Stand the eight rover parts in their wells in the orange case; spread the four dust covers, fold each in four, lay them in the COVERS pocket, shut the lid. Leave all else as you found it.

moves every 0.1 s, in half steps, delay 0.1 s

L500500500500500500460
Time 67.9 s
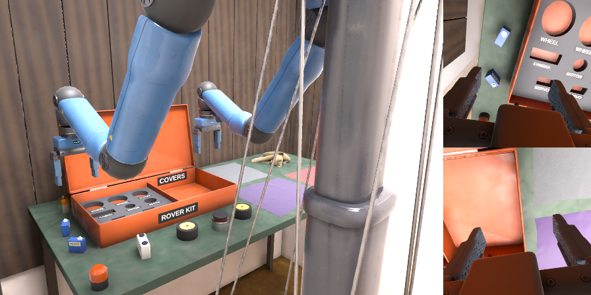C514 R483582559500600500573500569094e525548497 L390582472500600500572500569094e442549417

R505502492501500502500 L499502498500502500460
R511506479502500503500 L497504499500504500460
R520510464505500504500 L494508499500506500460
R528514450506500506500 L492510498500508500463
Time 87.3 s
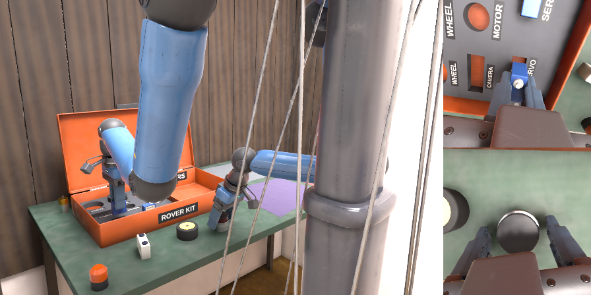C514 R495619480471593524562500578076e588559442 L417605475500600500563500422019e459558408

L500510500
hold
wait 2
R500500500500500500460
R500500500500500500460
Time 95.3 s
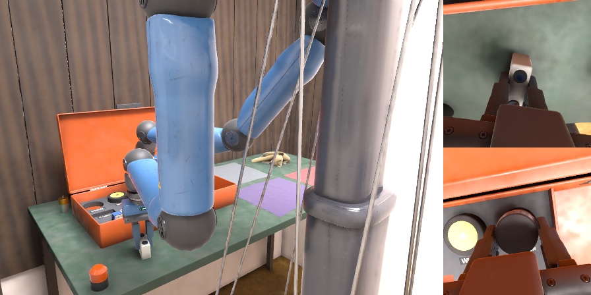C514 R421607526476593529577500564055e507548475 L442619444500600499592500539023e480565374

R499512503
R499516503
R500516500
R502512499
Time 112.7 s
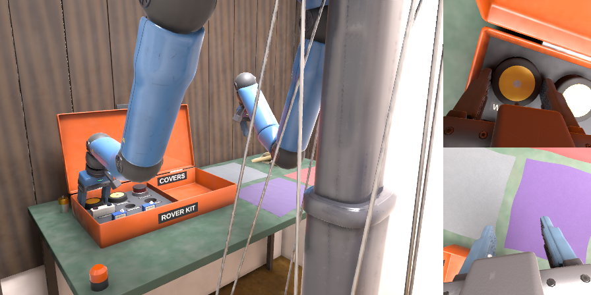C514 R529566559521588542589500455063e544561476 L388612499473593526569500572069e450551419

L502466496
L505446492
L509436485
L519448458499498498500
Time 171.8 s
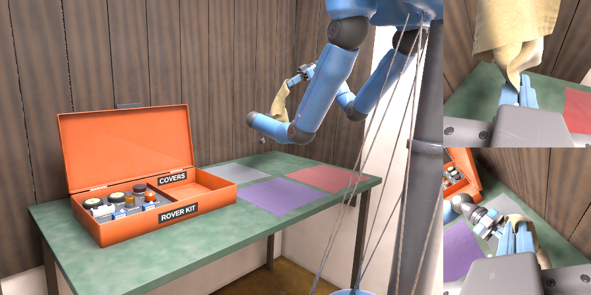C514 R580521656414549489487500599005e650548609 L565571645555528578579513440006e568555529

R534514502499498503500 L461458449500488531500
R535518500499498503500 L461456451500488531500
R534524493501496502500 L466452455498486532500
R530528488501496502500 L473448460498486532500
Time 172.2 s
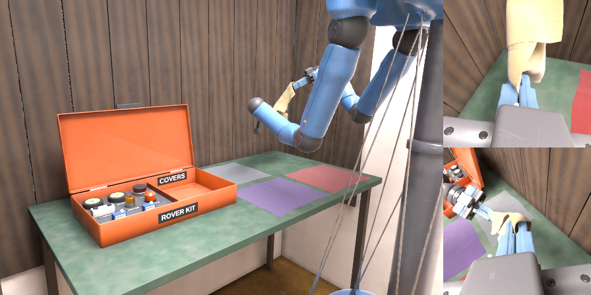C514 R587525656413547487485500599005e655550607 L556561634539540583580531448006e571560519

R527530486 L480442468498488532500
R521532485498498501500 L488436472498488532500
R518532484 L496428482498486532500
R518532484499498503500 L503424489500486531500
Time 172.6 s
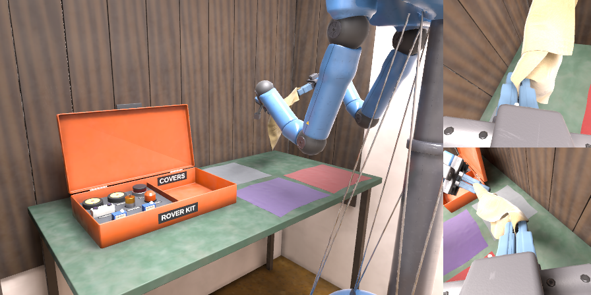C514 R593532653412546485483500599005e659554602 L553548627519548586575549456006e573561516

R517528485 L506420491500488531500
R515526486 L509420492498488532500
R513524487 L509418492498486532500
R513520490501498502500 L511418491497486530500
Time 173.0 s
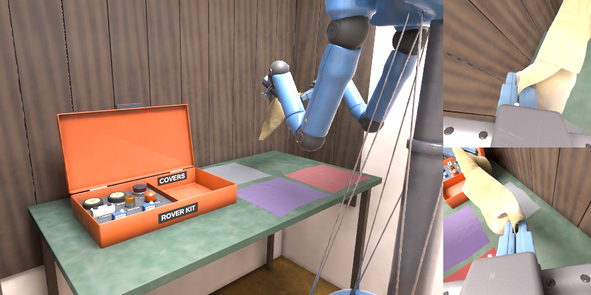C514 R596538650412545484483500598005e662557595 L554530625498551586565566463006e574559522

R511518491 L510422494499488529500
R509516492 L509430495500488526500
R507514493 L507440493499490522500
R507510493 L506452494499492517500
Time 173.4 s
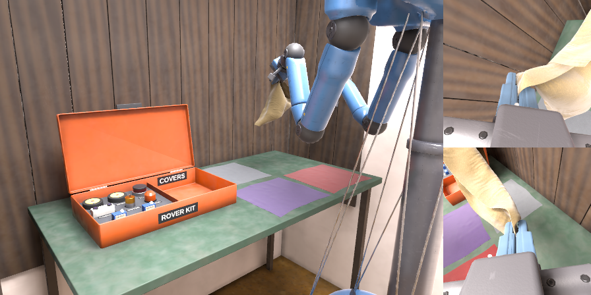C514 R598542648412544484482500598005e663559591 L556514623479549585553578468006e576555533

R506506494 L504464495499494514500
R502506496 L503474498499496510500
R501504497498498501500 L502486499
hold
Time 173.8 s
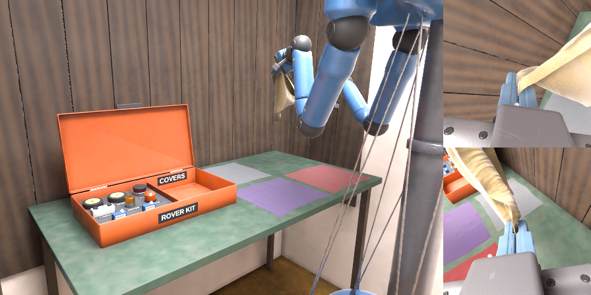C514 R599544647412544484482500598005e664560590 L557506622472547583547583469006e578551539

R500500500500500500500
hold
hold
hold
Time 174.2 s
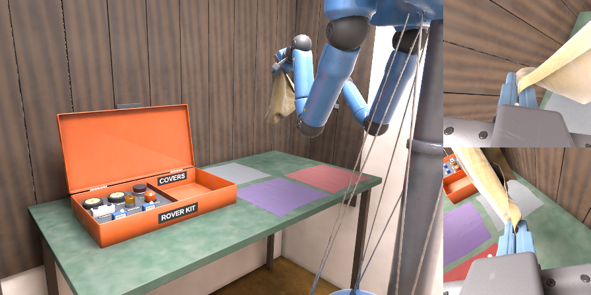C514 R599544647412544483481500598005e664560590 L557506622472547583547583469006e578551540

hold
hold
hold
hold
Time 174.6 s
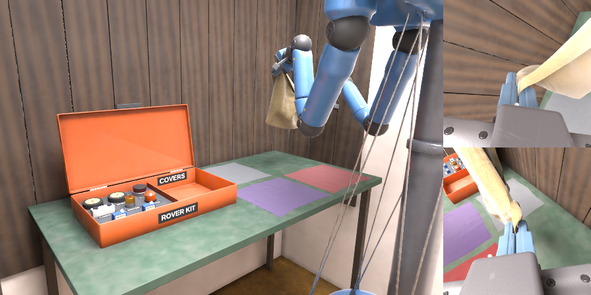C514 R599544647412544483481500598005e664560589 L557506622472547583547583469006e578551540

hold
hold
hold
hold
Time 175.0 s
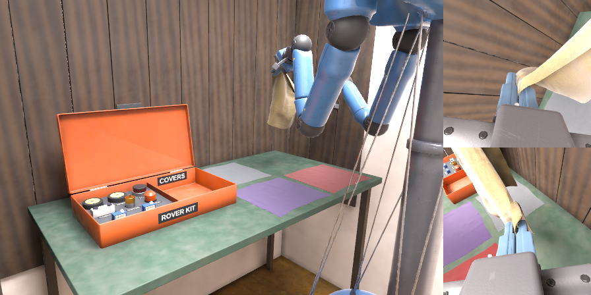C514 R599544647412544483481500598005e664560589 L557506622472547583547583469006e578551540

hold
R500498500500500500540
R500498500500500500540
R502500499500500500540
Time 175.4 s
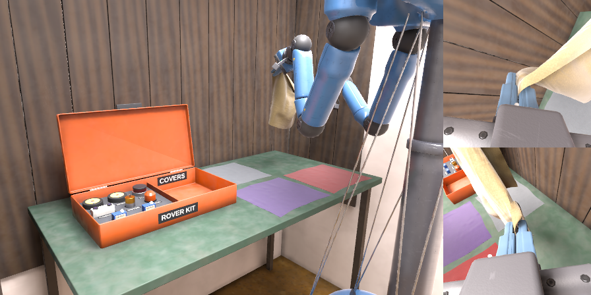C514 R599544647412544483481500598005e664560590 L557506622472547583547583469006e578551540

R502500499500500500540
R500500500500500500540
R500498500500500500540
R500498500500500500540
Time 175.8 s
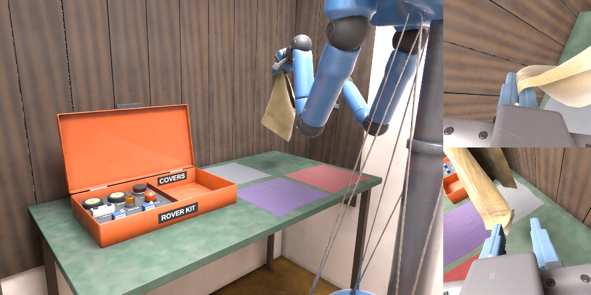C514 R599544647412544483481500598044e664560590 L557506622472547583547583469006e578551540

R500500500500500500540
R500500500500500500533
hold
hold
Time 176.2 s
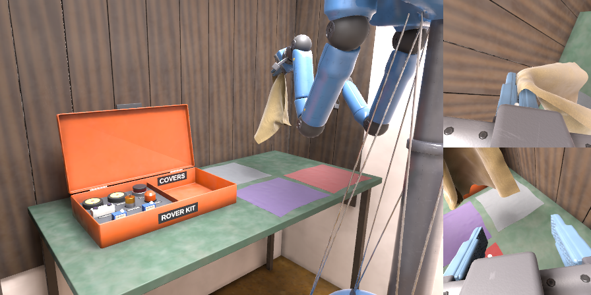C514 R599544647412544483481500598094e664560590 L557506622472547583547583469006e578551540

hold
hold
hold
R501512497
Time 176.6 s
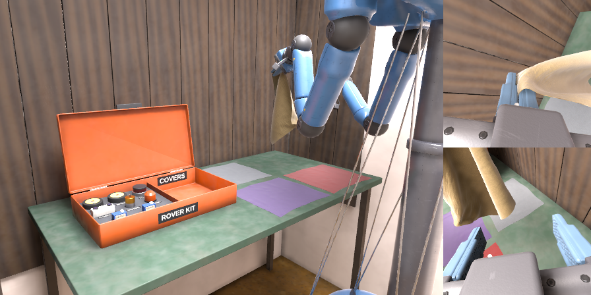C514 R599544647412544483481500598094e664560590 L557506622472547583547583469006e578551540

R501526494501498502500
R502542492499496503500
R504554491498494504500
R505564490499494506500
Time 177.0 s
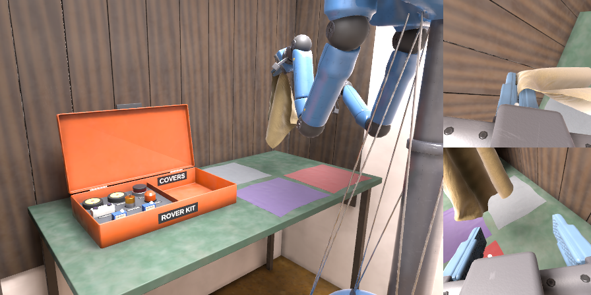C514 R600551645411542481479500598094e665561587 L557506622472547583547583469006e578551540

R505568490500494504500
R505564490499492503500
R504556491499494503500
R504546491499496503500
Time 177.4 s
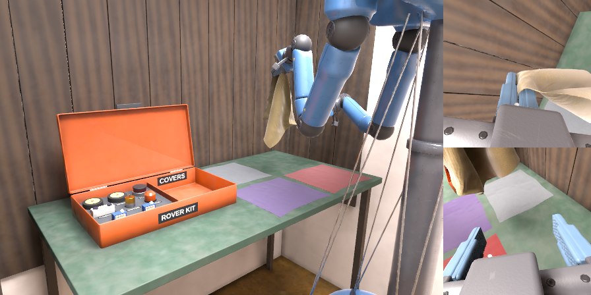C514 R601566643411539476474500596094e666562582 L557506622472547583547583469006e578551540

R503536493499496503500
R502526496
R502518496
R501510497
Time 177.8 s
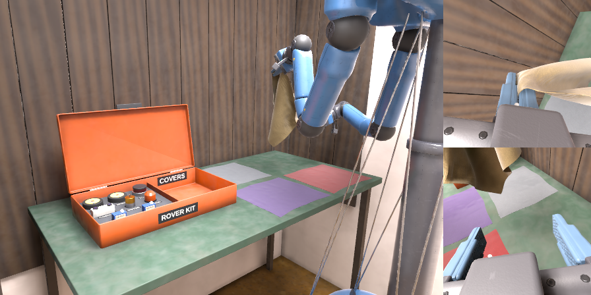C514 R601573642411537474472500596094e666563580 L557506622472547583547583469006e578551540

hold
hold
hold
hold
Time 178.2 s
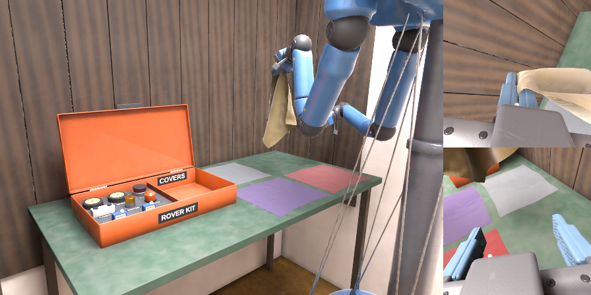C514 R601574642411538474472500596094e666563579 L557506622472547583547583469006e578551540

hold
hold
hold
hold
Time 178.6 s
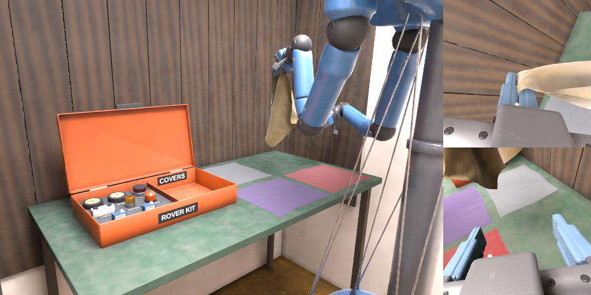C514 R601574642411538474472500596094e666563579 L557506622472547583547583469006e578551540

hold
hold
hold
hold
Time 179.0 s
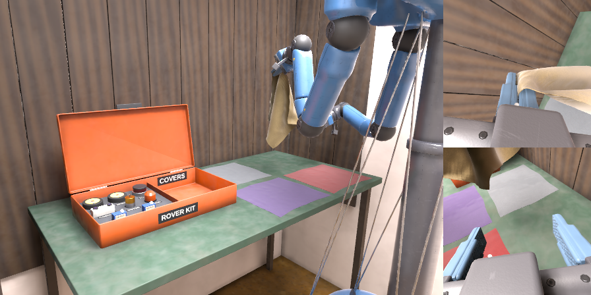C514 R601574642411538474472500596094e666563579 L557506622472547583547583469006e578551540

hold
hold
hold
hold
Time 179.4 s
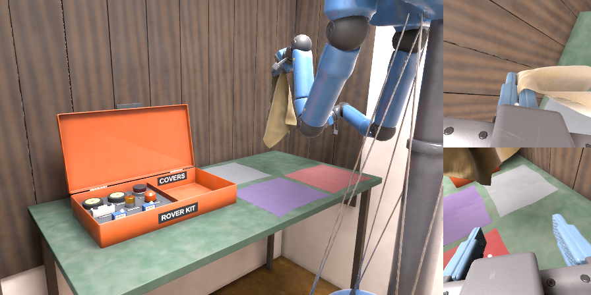C514 R601574642411538474472500596094e666563579 L557506622472547583547583469006e578551540

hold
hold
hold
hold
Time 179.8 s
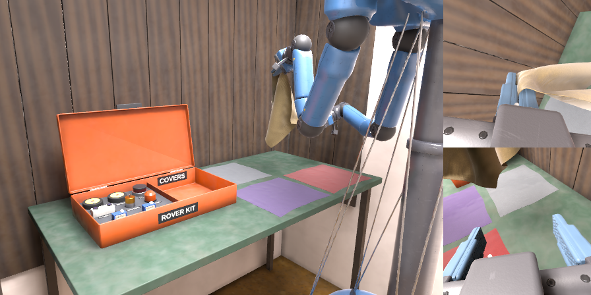C514 R601574642411538474472500596094e666563579 L557506622472547583547583469006e578551540

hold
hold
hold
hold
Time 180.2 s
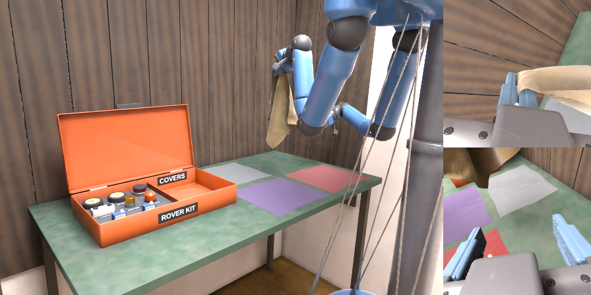C514 R601574642411538474472500596094e666563579 L557506622472547583547583469006e578551540

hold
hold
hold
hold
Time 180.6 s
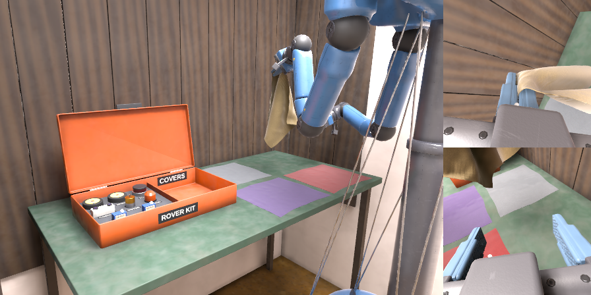C514 R601574642411538474472500596094e666563579 L557506622472547583547583469006e578551540

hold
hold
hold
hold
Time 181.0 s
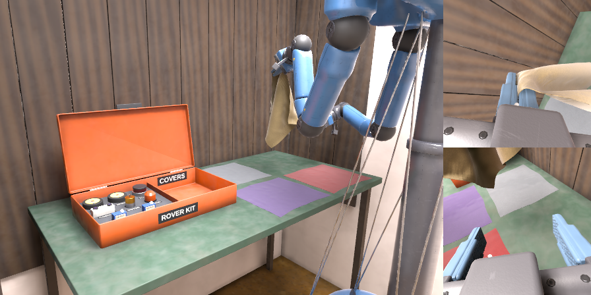C514 R601574642411538474472500596094e666563579 L557506622472547583547583469006e578551540

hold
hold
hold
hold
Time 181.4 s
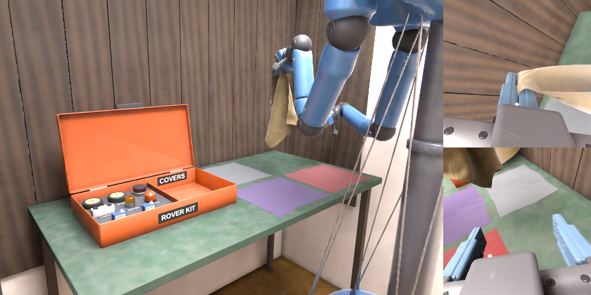C514 R601574642411538474472500596094e666563579 L557506622472547583547583469006e578551540

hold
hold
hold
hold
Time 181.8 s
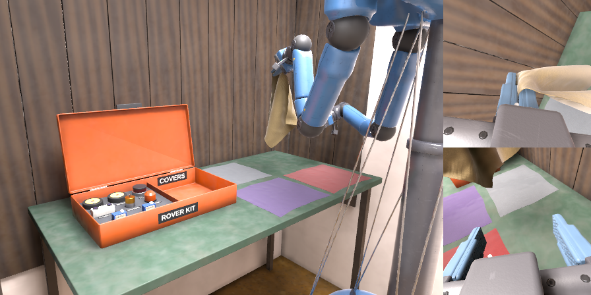C514 R601574642411538474472500596094e666563579 L557506622472547583547583469006e578551540

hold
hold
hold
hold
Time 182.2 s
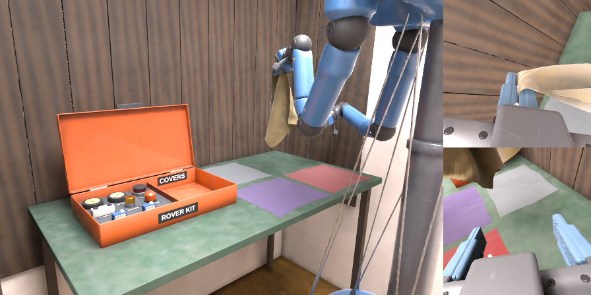C514 R601574642411538474472500596094e666563579 L557506622472547583547583469006e578551540

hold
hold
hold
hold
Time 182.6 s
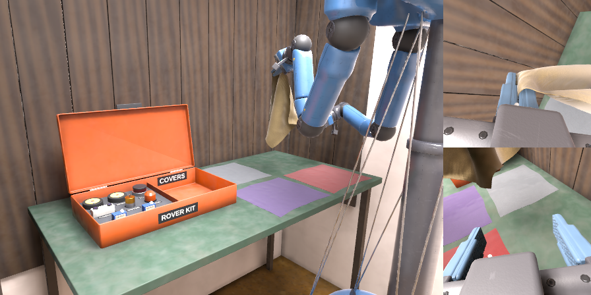C514 R601574642411538474472500596094e666563579 L557506622472547583547583469006e578551540

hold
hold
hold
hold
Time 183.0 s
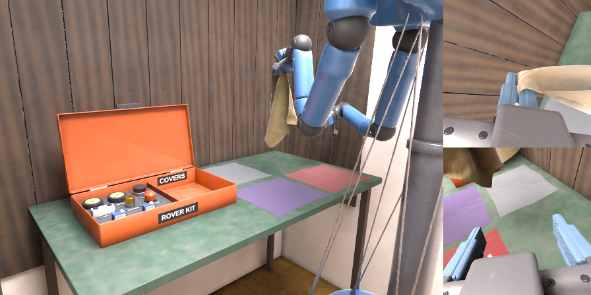C514 R601574642411538474472500596094e666563579 L557506622472547583547583469006e578551540

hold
R500498500500498500460
R500498500500498500460
R500500500500500500460
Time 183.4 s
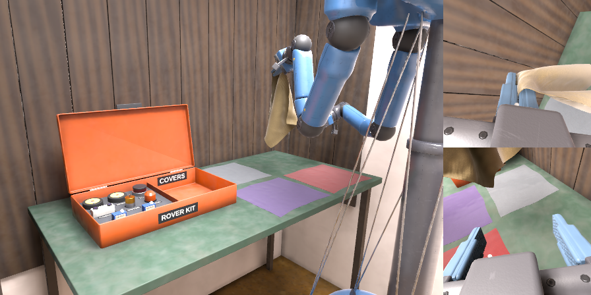C514 R601574642411538473471500596094e666563580 L557506622472547583547583469006e578551540

hold
R502500499500500500462
hold
R500498500
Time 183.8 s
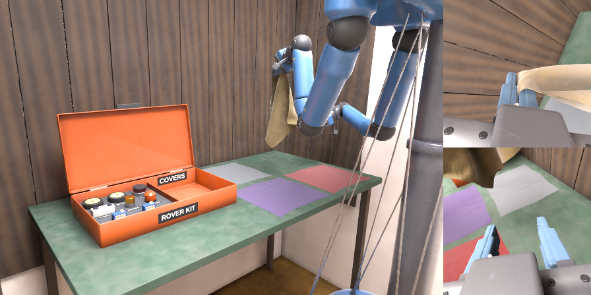C514 R602574642411538473471500596051e666563580 L557506622472547583547583469006e578551540

hold
hold
hold
hold
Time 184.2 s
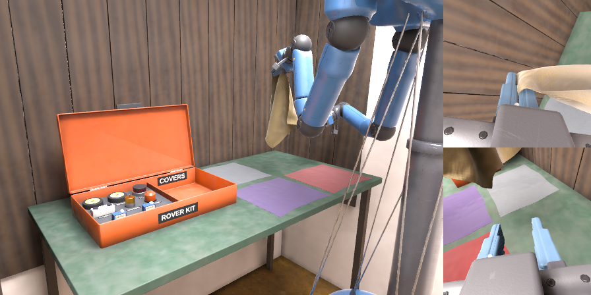C514 R601574642411538473471500596040e666563580 L557506622472547583547583469006e578551540

hold
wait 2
R501500497500502500530 L500500500501498502500
R502500496 L500500500501494502500
R506502494501502502500 L500498500500488500500
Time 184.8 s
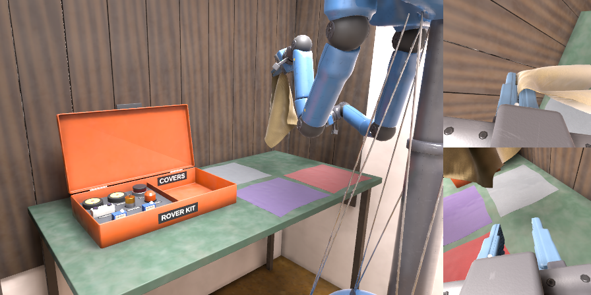C514 R602574642411538474472500596040e666563579 L557507622470547583547583470006e579551540

R506502494 L500498500500486500500
R506500491498502501500 L500500500500484500500
R506500491498504501500 L500500500500480500500
R508502490500506500500 L500498500500480500500
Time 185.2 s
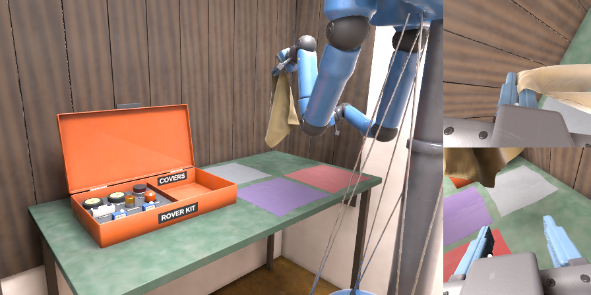C514 R603574640410537475473500596070e667563577 L557506622461547579550583476006e582551540

R509502488500506500500 L500498500500480500500
R510502487501504502500 L502500499500480500500
R510502487499504503500 L501500497500482500500
R510502487498506501500 L499500498500482500500
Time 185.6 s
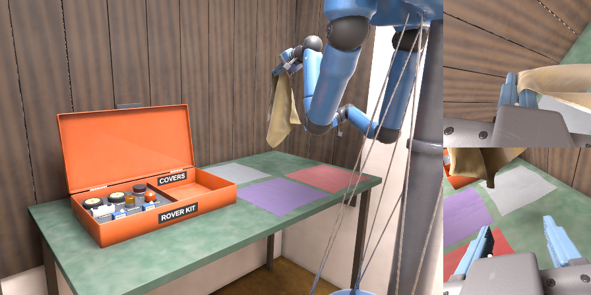C514 R605575638409536479477499597070e668564572 L557506622449547572553583484006e586550542

R510502487500506500500 L500498500500480500500
R509502488501506502500 L500498500500480500500
R509502488 L500500500500482500500
R510502489498504501500 L500500500500482500500
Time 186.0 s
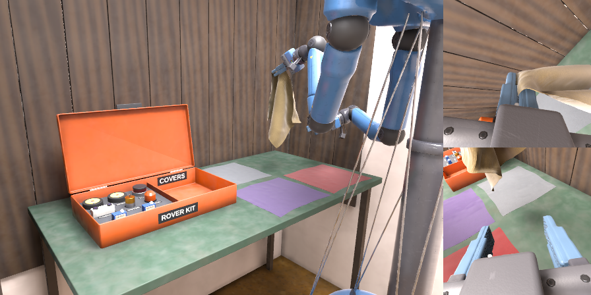C514 R607575635408535483482500598070e669565566 L557506622439547564555583491006e589548544

R508502490498506501500 L500498500500480500500
R506502491 L500500500500480500500
R506502491500504500500 L500500500500482500500
R506502491 L500498500500482500500
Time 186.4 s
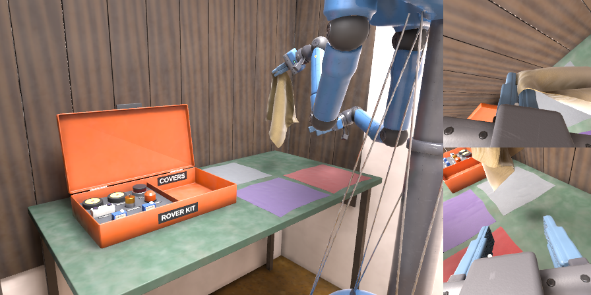C514 R609576633407535486485500599070e670565562 L557506622431547555556583500006e592546547

R506502491501502502500 L499498498500482500500
R506500494501502502500 L502500499500482500500
R504500495500502500500 L502500499501484502500
R504502495500502500500 L500500500501488502500
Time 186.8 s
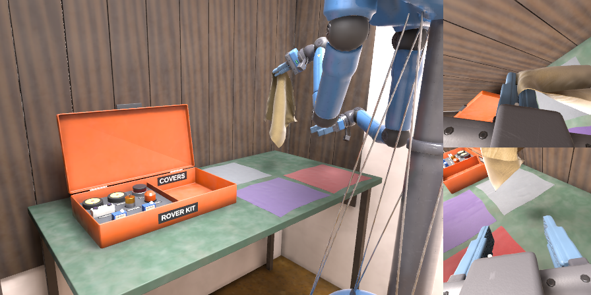C514 R610576631407534488487500599070e670565559 L557506622424547545555583508006e594544550

R502502496 L499500498502492499500
R502500496500502500500 L499498498499494498500
L500498500500494500500
hold
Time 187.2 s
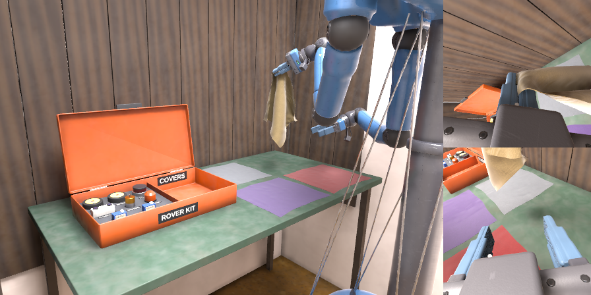C514 R611577630407534489488500599070e670565558 L556506622421547540555583511006e595543551

hold
hold
hold
hold
hold
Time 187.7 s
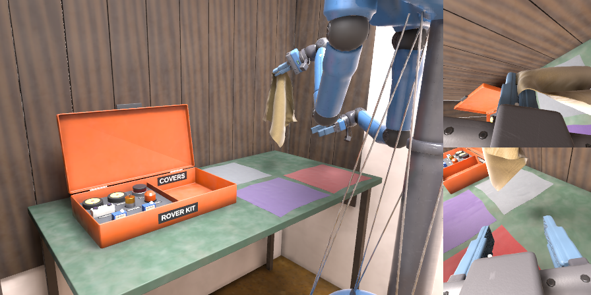C514 R611577630407534489488500599070e670565557 L557506622421546539555583512006e595542551

hold
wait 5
R502500499500500500486 L501500502
L500502507
L499502510500498500500
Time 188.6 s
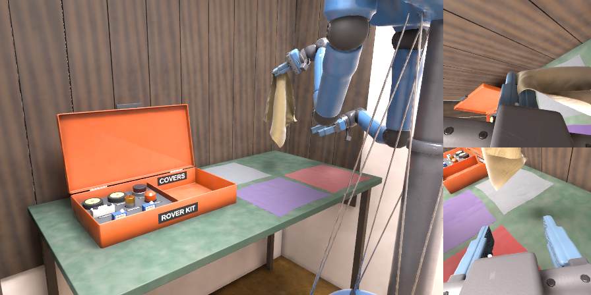C514 R611577630407534489488500599070e670565557 L557506623421547539555583512006e595542551

R497498499 L500500512500496500500
R495496503500504500500 L501500516
R491494508500510500500 L500502519500498500500
R484490512500516500500 L500502519500496500500
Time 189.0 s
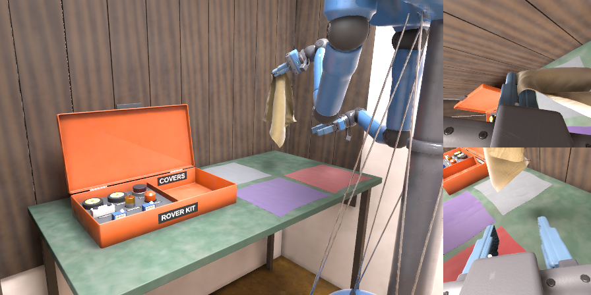C514 R610576631406534491491500600056e670565557 L557507626420547537554583513006e596541553

R478488514499522498500 L499502522500494500500
R476486517499526498500 L500504526500494500500
R475484520499528498500 L499504529502496499500
R473484521499530498500 L501504532502496499500
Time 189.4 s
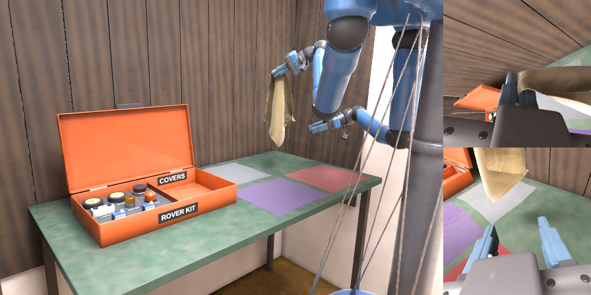C514 R605574635407535507508500600056e671565553 L557508631418547534554583515006e596538556

R473484521501530497500 L501502532500494500500
R476484517501530497500 L499504533500494500500
R476484515500528500500 L499504533500494500500
R479488511501528502500 L500504531500494500500
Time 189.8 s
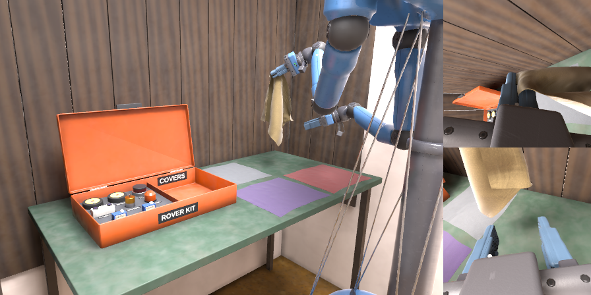C514 R599570639412537528530500595056e673565548 L556509639417547530553583518006e596533560

R484490508503530501500 L500504531500494500500
R486492504503530501500 L500504531502496499500
R488494503502528503500 L501502528502496499500
R489494502502528503500 L500502523500496500500
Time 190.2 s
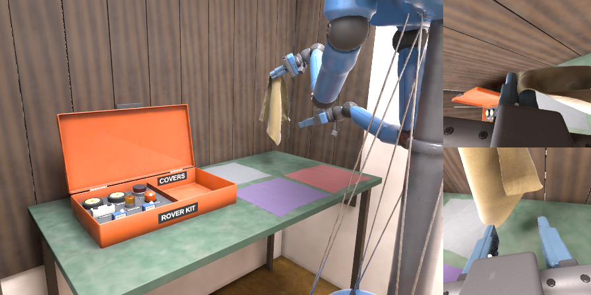C514 R595568641420536548551499586056e677564543 L556510646416547526552583520006e596528564

R489494502504530502500 L500504523500496500500
R488494500504530502500 L500502523500496500500
R488494500504528502500 L499502522500496500500
R488494500504528502500 L500502519500496500500
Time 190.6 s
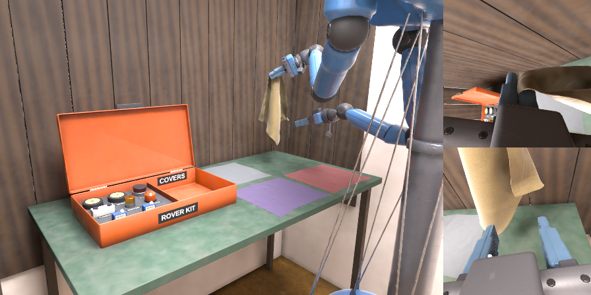C514 R593567641432533565569499573056e683563542 L556511651415546523551583522006e597522568

R488494500504528502500 L500502519
R489494502502530503500 L501502516502498499500
R491494501502530503500 L499502514
R491492501504530502500 L500500512500498500500
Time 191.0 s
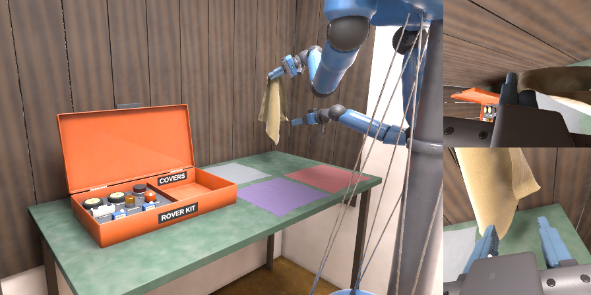C514 R590566641447530579583499556056e684563547 L556511655414547521551583524006e597518570

R491492501504530502500 L499500510
R490494499504528502500 L501500509500498500500
R490494499504528502500 L501500509
R492494498502526503500 L501500506500498500500
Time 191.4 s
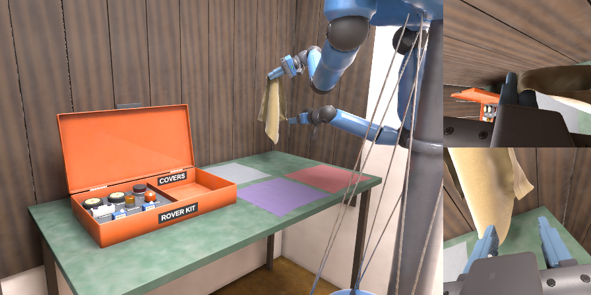C514 R588564641465527590593499536056e680565554 L556511657414546520550583524006e597514572

R493494497501522502500 L500500504
R494496499503518501500
R494498499501516502500
R496498498501512502500 L500500500
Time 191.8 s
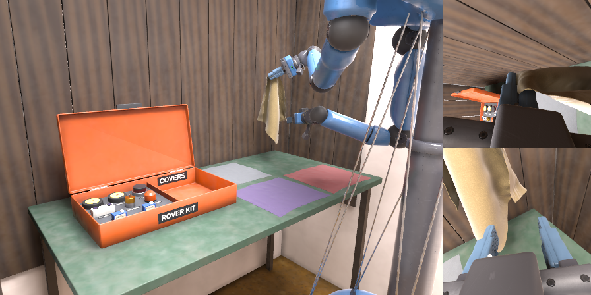C514 R586564641480525595598500521056e672565558 L556512658414546519550583524006e597513573

R499496498500508500500 L500500500
R500498500500504500500
hold
hold
